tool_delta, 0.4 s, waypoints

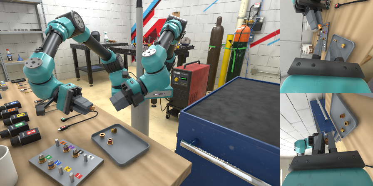R -186 252 499, 88 33 -33, -34 94 4, 13. L -88 251 532, -84 43 -33, 28 87 41, 25. Camera 1250, 0 37 93, 100 0 0

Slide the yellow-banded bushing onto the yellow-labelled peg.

R525516491473482459487 L483514507460472491501
